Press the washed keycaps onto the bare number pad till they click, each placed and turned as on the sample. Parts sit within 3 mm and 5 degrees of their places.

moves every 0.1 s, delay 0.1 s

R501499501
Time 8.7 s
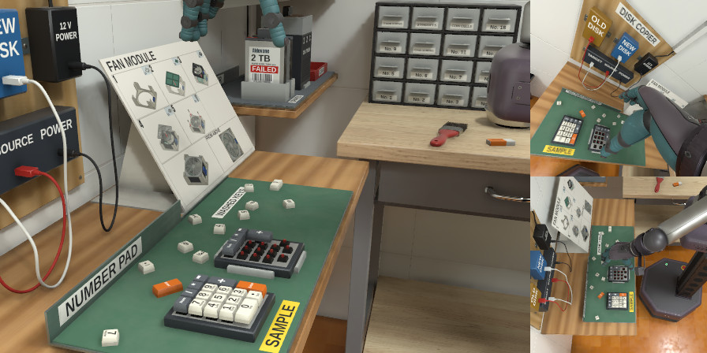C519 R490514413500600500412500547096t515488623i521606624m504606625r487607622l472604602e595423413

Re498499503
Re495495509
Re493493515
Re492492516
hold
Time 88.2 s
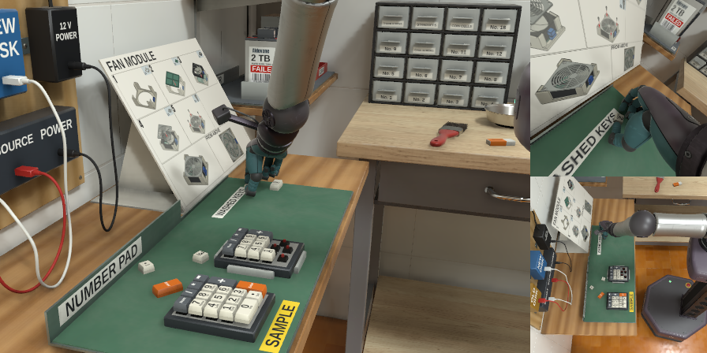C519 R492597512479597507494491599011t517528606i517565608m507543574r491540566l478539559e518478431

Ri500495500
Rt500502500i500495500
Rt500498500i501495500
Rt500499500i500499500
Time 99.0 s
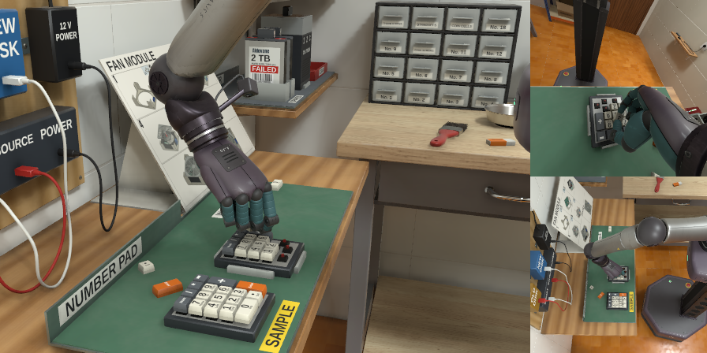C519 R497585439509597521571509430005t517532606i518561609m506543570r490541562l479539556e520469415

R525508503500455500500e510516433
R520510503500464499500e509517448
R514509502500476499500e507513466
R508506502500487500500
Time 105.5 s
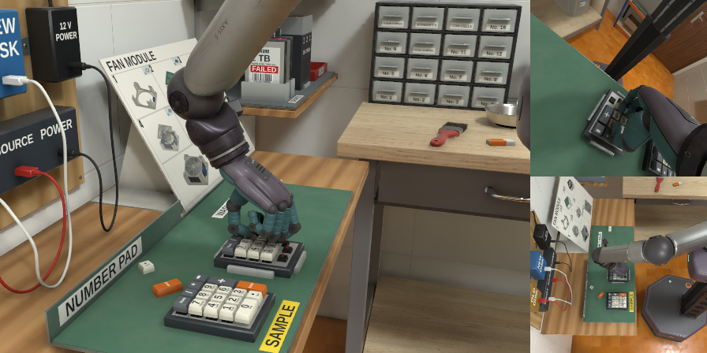C519 R498591440488599503596512477010t517527606i518562605m506543574r490540566l479539560e521474399

R506484510500514500500i497514506
R506484522501528498500
R504486532501540497500i500498498
R503491540501548496500i502492495
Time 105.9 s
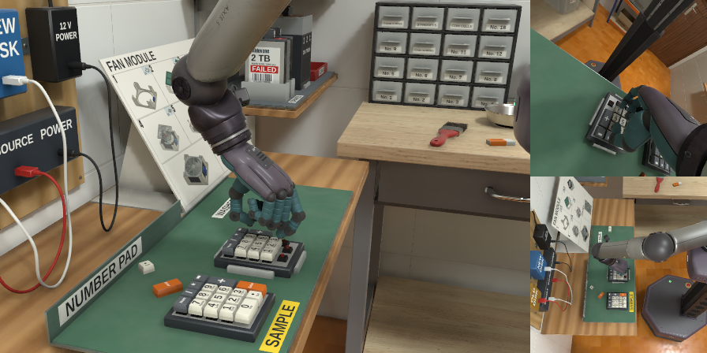C519 R499587443489599505593512465018t517527607i515577614m506543574r490540566l479539560e521470402

R503496543500552495500i502491495
R504498544500553495500i501494496
R504499545499554495500
R504499546498554496500
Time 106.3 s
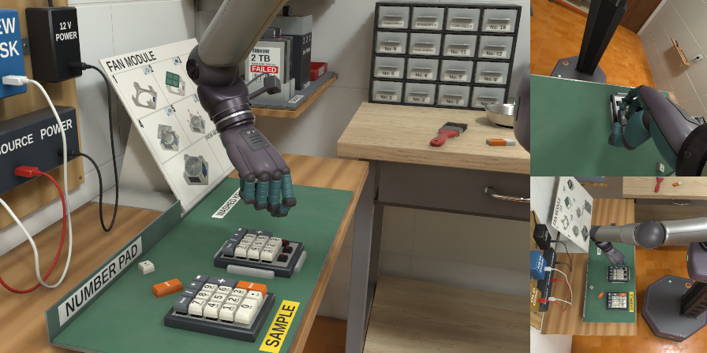C519 R500585456498600510562509422014t517527607i517568609m506543574r490540566l479539560e519473417

R503499546497554496500
R503499546496554497500
R504500546496554497500
R505500547496554497500
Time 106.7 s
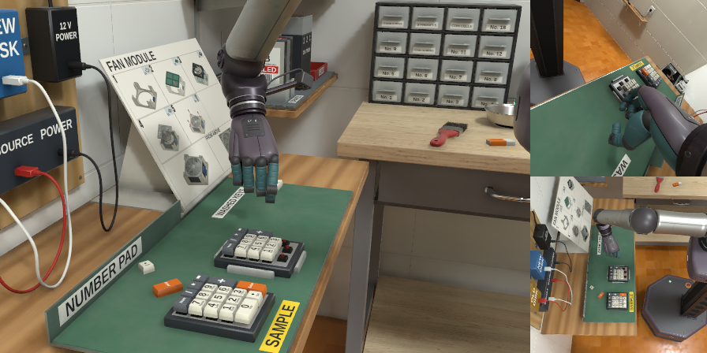C519 R501585470508600505508505400014t517527607i517568608m506543574r490540566l479539560e520475434

R505500547495554498500
R505500547495554499500
R505499546495554500500
R506499546495554501500
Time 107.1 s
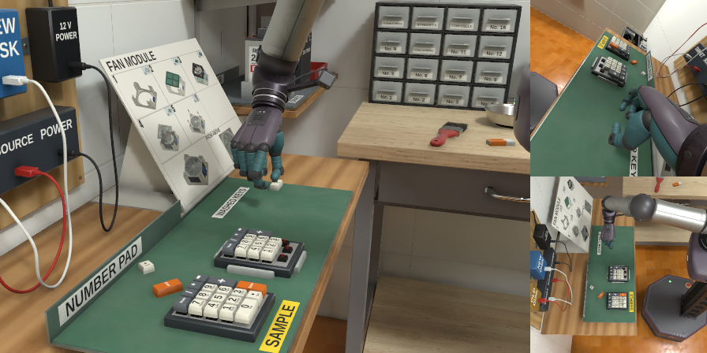C519 R502585484511599494450501413014t517527607i517568608m506543574r490540566l479539560e524476450

R506499546495554501500
R506500546495554502500
R506501546496554502500
R507506545496553503500
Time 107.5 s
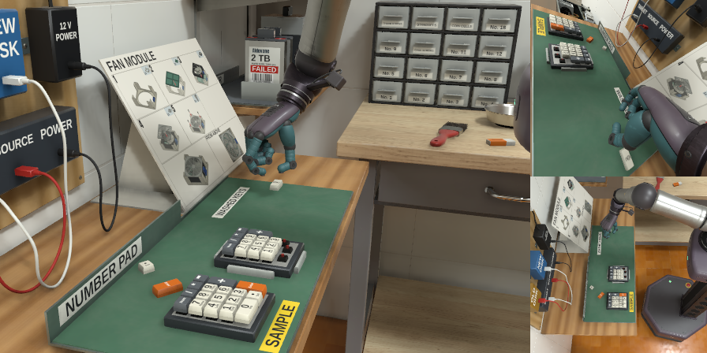C519 R503585496505599485414497450014t517527607i517568608m506543574r490540566l479539560e529474460

R507512542497551504500
R506522535498543503500
R505529526499532503500
R503530515500519502500
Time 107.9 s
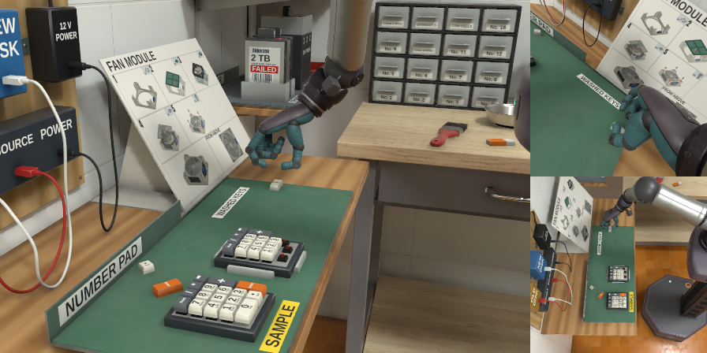C519 R505588512490598481401492511014t517527607i517568608m506543574r490540566l479539560e533473466

R502526507500510501500
R501517502
hold
hold
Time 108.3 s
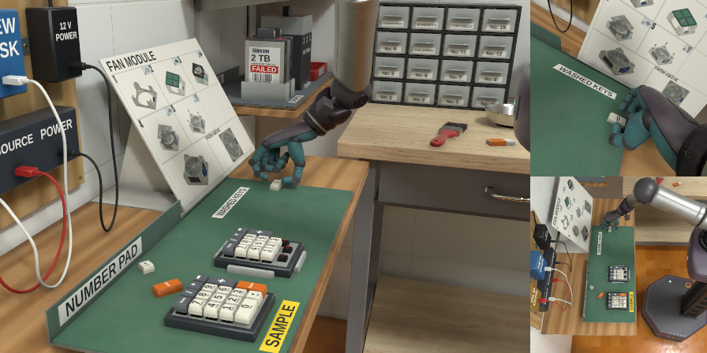C519 R505596516486597482404491528014t517527607i517568608m506543574r490540566l479539560e534479469

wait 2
R501499499
hold
R501498498
hold
R501499498
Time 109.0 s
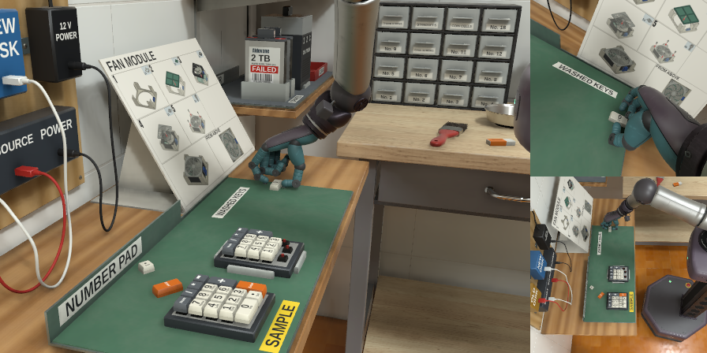C519 R505597516486597482404491528014t517527607i517568608m506543574r490540566l479539560e534479469

hold
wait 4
R501499500500499500500
R502499500t501502500i501495500
hold
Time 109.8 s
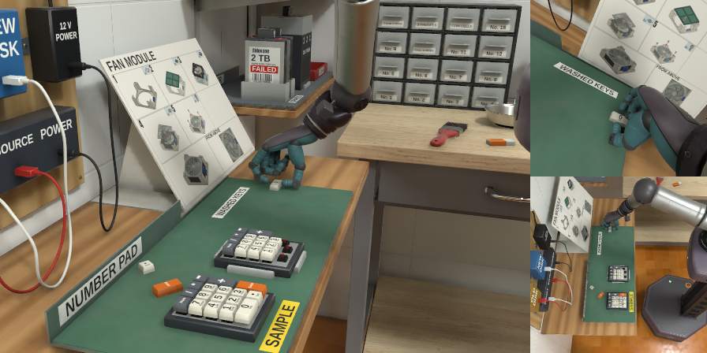C519 R505597515486597482404491528014t517527607i517568608m506543574r490540566l479539560e534479469

R502500500i501495500
Rt500503500i500495500
Ri500495500
Rt500503500i501495500
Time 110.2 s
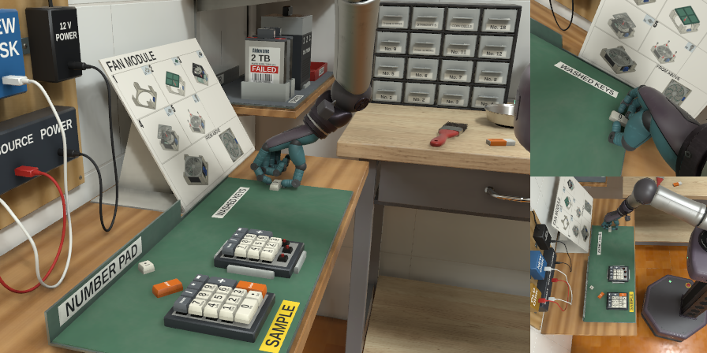C519 R506597516486597482404491527008t518529607i518562608m506543574r490540566l479539560e534479469

Ri501495500
Rt500501499i500498499m500500499r500500499l500500499
R501499500m500500498r500500498l500500498
R501497500t500501498m500500497r500500497
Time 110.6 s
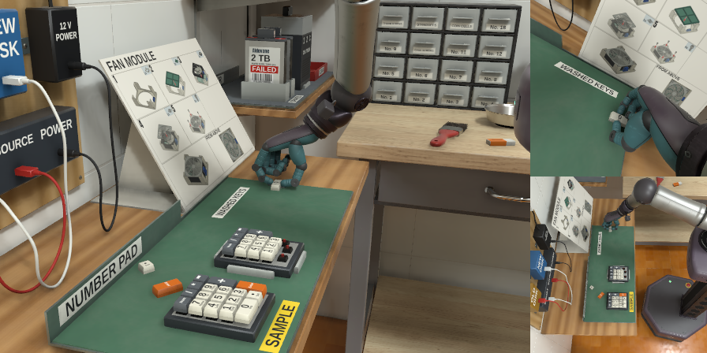C519 R506597516486597482404491527006t518530607i519559609m506543574r490540566l478539559e534479469

R501492498m500500497l501501498
R501480490
R501469479
R501465459
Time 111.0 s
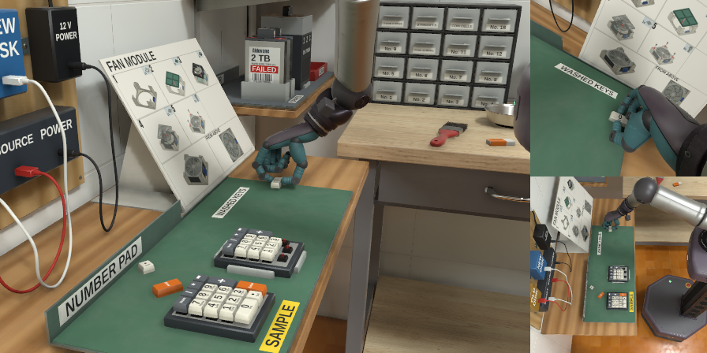C519 R506595515486597482404491527006t518530606i518560608m506543571r490540563l479540557e534477469

R501469442e491459461
R501480428e489465456
R502489422e488473455
R502496421e489479456
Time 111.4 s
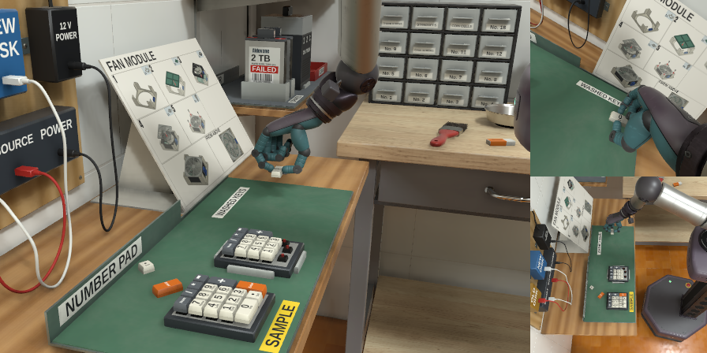C519 R506586503486597483404491527006t518530606i518560608m506543570r490540563l479540557e532465458

R503498421500500500500e490483456
R503500420e491486455
R503499420e492488452
R503500420e492490450
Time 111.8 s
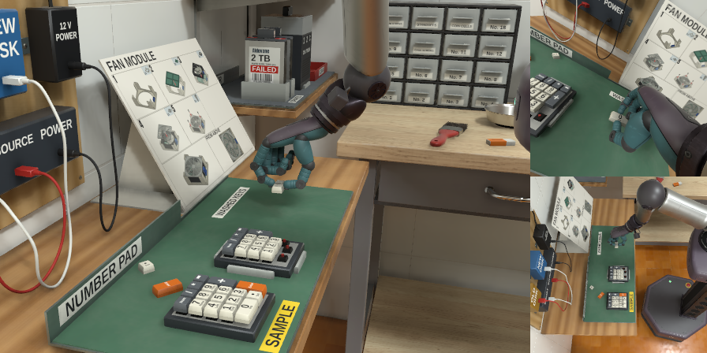C519 R506584475486597483404491528006t518530606i518560608m506543570r490540563l479540557e528458444

R503500421500501500500e494492448
R503504422e494497446
R503507425e494502446
R503510438e494507453
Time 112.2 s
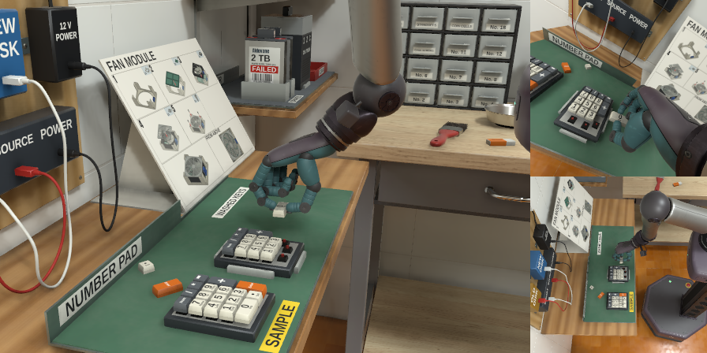C519 R506585450486597483405491528006t518530606i518560608m506543570r490540563l479540557e526456428

R503511453
R503508473
R502504487499500500500
hold
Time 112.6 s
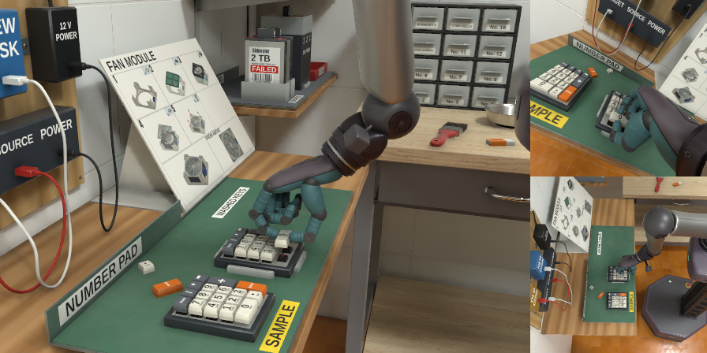C519 R506588433486598483405491528006t518530606i518560608m506543570r490540563l479540557e524458415

R501500499
hold
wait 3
R501500502
hold
